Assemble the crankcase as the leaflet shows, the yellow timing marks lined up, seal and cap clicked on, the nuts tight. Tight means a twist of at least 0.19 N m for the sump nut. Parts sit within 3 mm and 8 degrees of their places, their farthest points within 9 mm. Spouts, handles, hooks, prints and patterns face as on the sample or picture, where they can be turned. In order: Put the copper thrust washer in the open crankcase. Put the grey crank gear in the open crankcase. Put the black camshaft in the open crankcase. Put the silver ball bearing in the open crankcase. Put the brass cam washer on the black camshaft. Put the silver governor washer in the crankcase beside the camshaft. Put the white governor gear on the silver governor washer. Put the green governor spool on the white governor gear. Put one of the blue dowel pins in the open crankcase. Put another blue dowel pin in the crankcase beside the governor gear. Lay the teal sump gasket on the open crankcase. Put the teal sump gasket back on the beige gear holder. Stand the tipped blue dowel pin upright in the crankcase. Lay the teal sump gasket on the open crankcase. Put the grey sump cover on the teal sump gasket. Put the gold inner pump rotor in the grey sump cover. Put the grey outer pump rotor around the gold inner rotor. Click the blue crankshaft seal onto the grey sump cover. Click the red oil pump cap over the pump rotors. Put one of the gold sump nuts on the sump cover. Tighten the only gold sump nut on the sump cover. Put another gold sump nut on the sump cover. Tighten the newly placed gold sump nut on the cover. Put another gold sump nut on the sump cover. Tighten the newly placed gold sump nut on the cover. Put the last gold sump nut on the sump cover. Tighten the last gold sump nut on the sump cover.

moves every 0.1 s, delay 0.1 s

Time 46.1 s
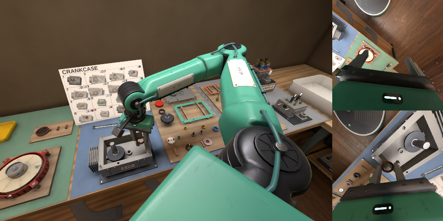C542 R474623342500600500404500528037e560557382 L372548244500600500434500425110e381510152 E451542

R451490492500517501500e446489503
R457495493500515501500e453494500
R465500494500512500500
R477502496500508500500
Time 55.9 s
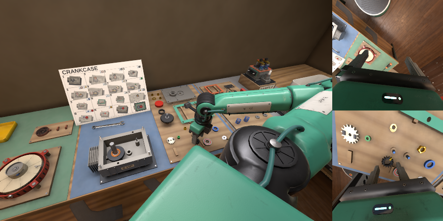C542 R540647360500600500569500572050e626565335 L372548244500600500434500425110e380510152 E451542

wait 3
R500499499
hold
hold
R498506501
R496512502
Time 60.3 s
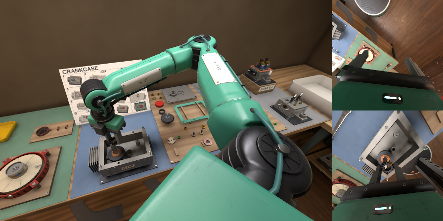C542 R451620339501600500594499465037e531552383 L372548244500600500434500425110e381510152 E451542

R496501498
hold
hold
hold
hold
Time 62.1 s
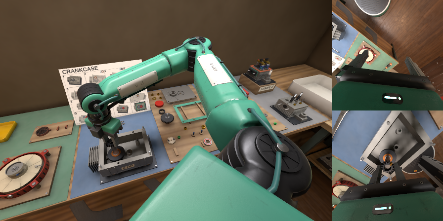C542 R449623339500600500593500463037e530553383 L372548244500600500434500425110e381510152 E451542

hold
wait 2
R501507500
R501514500
R501521500
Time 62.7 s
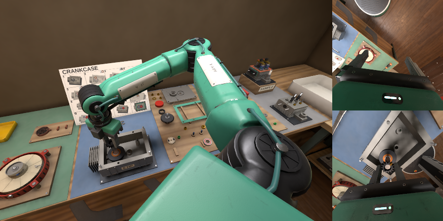C542 R449625339500600500593500463037e529555383 L372548244500600500434500425110e381510152 E451542

R501524500
R501523500
R501521500
R501516500
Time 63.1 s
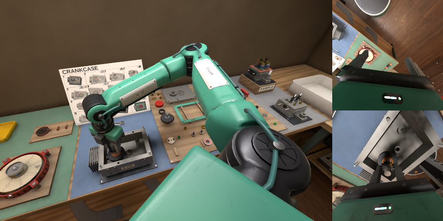C542 R449634339500600500593500463037e528559383 L372548244500600500434500425110e381510152 E451542

R501513500
R501510500
R501510500e496503499
R501509500e495501499
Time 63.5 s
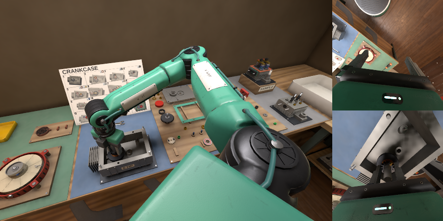C542 R449638339500600500593500463037e528561383 L372548244500600500434500425110e381510152 E451542

R501508500
R501505500500500500500
hold
R501503500
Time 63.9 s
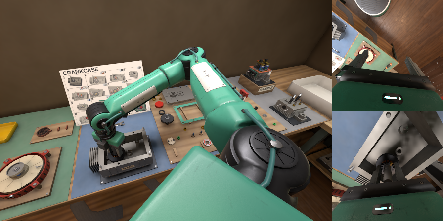C542 R449640339500600500593500463037e527562383 L372549244500600501434500425110e380510152 E451542

R501500500
hold
hold
hold
hold
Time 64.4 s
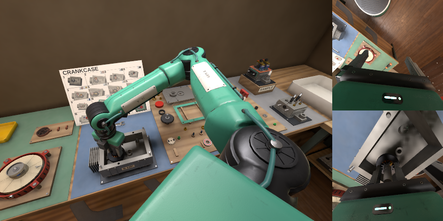C542 R449640339500600500593500463037e527562383 L372549244500600500434500425110e381510152 E451542

R501500500500500500510
R501500500500500500509
hold
hold
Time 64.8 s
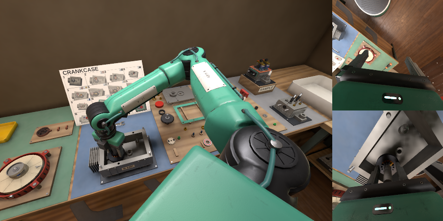C542 R450640339500600500593500463046e527562383 L372549244500600500434500425110e381510152 E451542

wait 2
R502491500
R502482501500499500500
R503475501500496500500
R504474502500491500500
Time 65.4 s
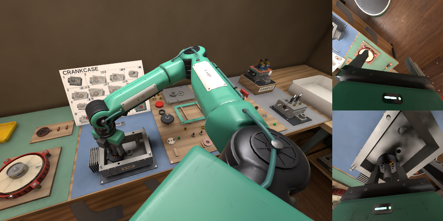C542 R450636339501600500593500464046e529559383 L372549244500600500434500425110e381510152 E451542

R504474502500486500500
R504475503500483500500
R505475504500481500500
R507477506500480500500
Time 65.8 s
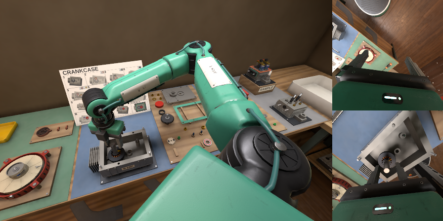C542 R451626340500600500598500481046e531556383 L372549244500600500434500425110e381510152 E451542

R510480509500481500500
R514484512500481500500
R517489515501481500500e523495500
R518494516500481500500e523497499
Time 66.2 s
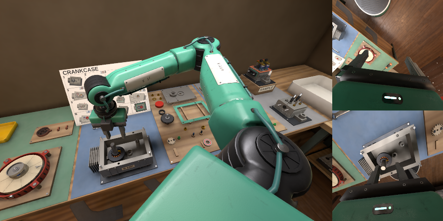C542 R455617344500600500599500513046e540552383 L372549244500600500434500425110e381511152 E451542

R518497517500481500500
R518500517500481500500
R518502517500481500500
R518504516500481500500
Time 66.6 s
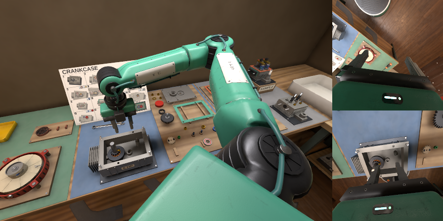C542 R462616351500600500593500536046e548551383 L372548244500600500434500425110e381510152 E451542

R518505516500481500500
R518505516501481500500
R517505517501481500500
R517505516500481500500
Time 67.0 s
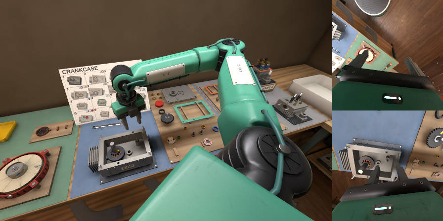C542 R469618358500600500580500560046e558554382 L372548244500600500434500425110e381510152 E451542

R518506516500481500500
R518505516500481500500e519501495
R518505516500480500500
R517505516500480500500
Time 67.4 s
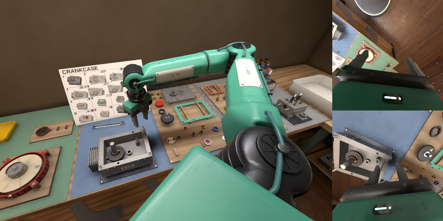C542 R477621366500600500557500582046e569556379 L372548244500600500434500425110e381510152 E451542

R517506517500481500500
R517505517501481500500
R518505516501481500500
R518505516500481500500
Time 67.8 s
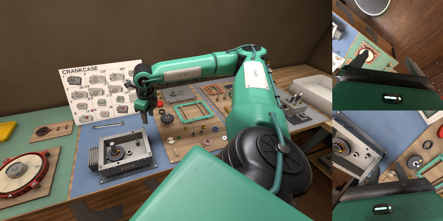C542 R484623373500600500532500595046e577558376 L372548244500600500434500425110e381510152 E451542

R518505516500481500500
R517505516500481500500
R517505516500481500500
R517505516500481500500
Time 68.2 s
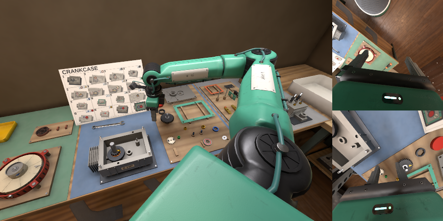C542 R491626380500600500504500600046e584560373 L372548244500600500434500425110e380510152 E451542

R517505516501481500500
R517506516501481500500
R516506514500482500500
R515507514500483500500
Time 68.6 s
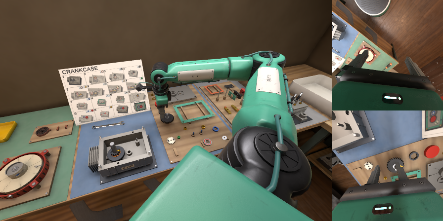C542 R497628386500600500480500598046e589561371 L372548244500600500434500425110e380510152 E451542

R515508514500482500500
R515508514500482500500
R513506511501486500500
R508504507501490500500
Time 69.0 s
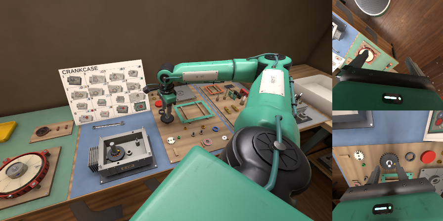C542 R504632392500600500456501590046e593562369 L372548244500600500434500425110e380510152 E451542

R504502503
hold
hold
hold
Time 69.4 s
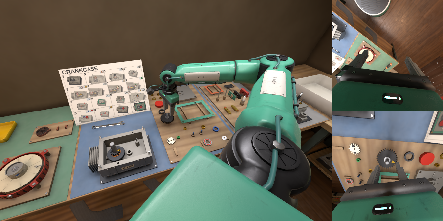C542 R506633394500600500448500586046e594563368 L372548244500600500434500425110e380510152 E451542

hold
hold
R500498498
hold
hold
R500499499
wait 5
R499502498500506500486
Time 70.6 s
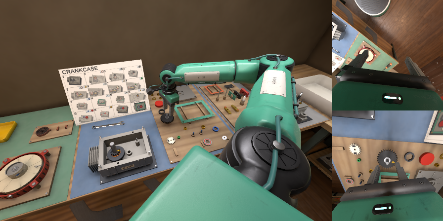C542 R506633394500600500448500586046e594563368 L372548244500600500434500425110e380510152 E451542

R498505497500513500500
R497507497500516500500
R498508497500515500500
R499510498500511500500
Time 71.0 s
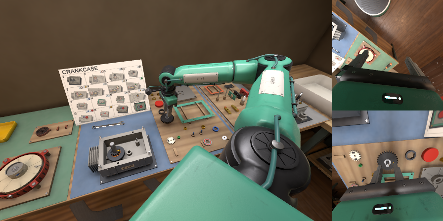C542 R505636393500600500466500594032e593563369 L372548244500600500434500425110e380510152 E451542

R500511499e495499504
R500510499e495499504
R500507499501500500500e496499503
R500504499
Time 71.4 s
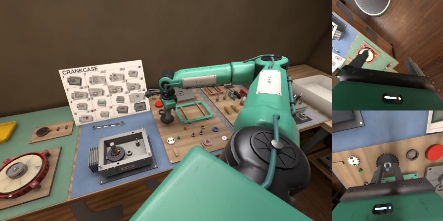C542 R505641393501600500471500596032e591563369 L372548244500600500434500425110e380510152 E451542

R500500499
hold
hold
R501499499500500500468
hold
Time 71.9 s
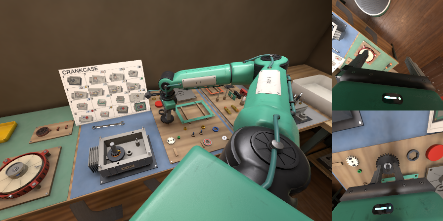C542 R505641393501600501471500596030e591563369 L372548244500600500434500425110e380510152 E451542

hold
R500499499
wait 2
R500491499
R500481498
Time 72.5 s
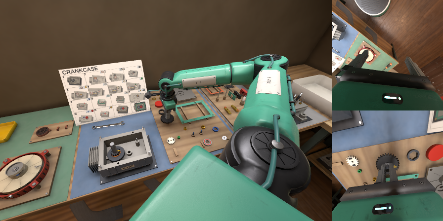C542 R505641393501600500471500596011e591563370 L372548244500600500434500425110e380510152 E451542

R499473497500498500500
R498470496500494500500
R497470495500489500500
R496472493500484500500
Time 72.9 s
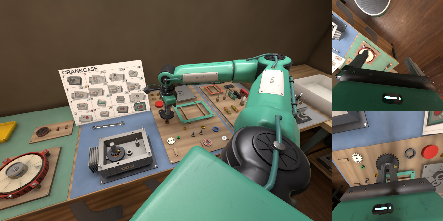C542 R504631392501600501465500594011e593562369 L372548244500600500434500425110e380510152 E451542

R494475491500481500500
R491478488500480500500
R488482485500481500500
R486485482500481500500
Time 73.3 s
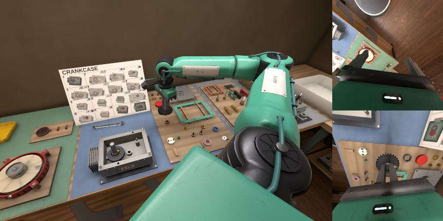C542 R501621388500600501441500581011e591561370 L372548244500600500434500425110e380510152 E451542

R485488481500481500500
R485491480500481500500e485493507
R485493479500481500500
R484494479500481500500
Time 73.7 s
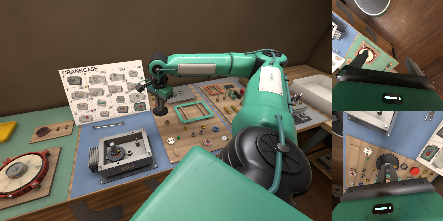C542 R494617381500600501421500562011e586558372 L372548244500600500434500425110e380510152 E451542

R484495479500481500500
R484496479500481500500
R484497479499481500500
R484497479499481500500
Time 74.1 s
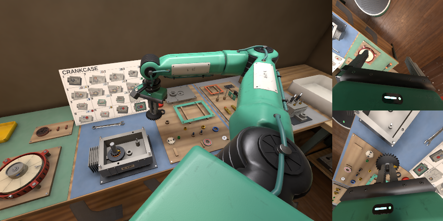C542 R487616372500600501407500538011e579557376 L372548244500600500434500425110e380510152 E451542

R484496479500481500500
R484496479500481500500e477492507
R484497479500481500500
R484497479500481500500
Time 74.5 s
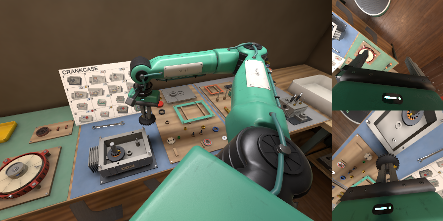C542 R480614364501600500401501511011e570554379 L372548244500600500434500425110e381510152 E451542

R484498479500481501500
R484499479500481501500
R484499479500481500500
R484500479500481500500
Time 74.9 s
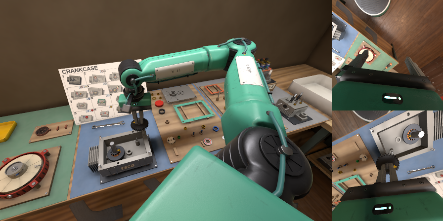C542 R473614356500600500401500483011e561553381 L372547244500600500434500425110e381510152 E451542

R484502480500481500500
R484504480500481500500
R485506480500481500500
R486507481499482500500e473500502
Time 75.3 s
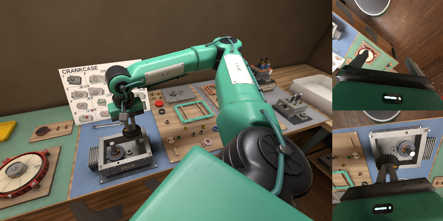C542 R466615348501600501410501456011e550553383 L372547244500600500434500425110e381510152 E451542

R490506486499486500500e480498501
R494505491500491500500
R498503495500495500500
hold
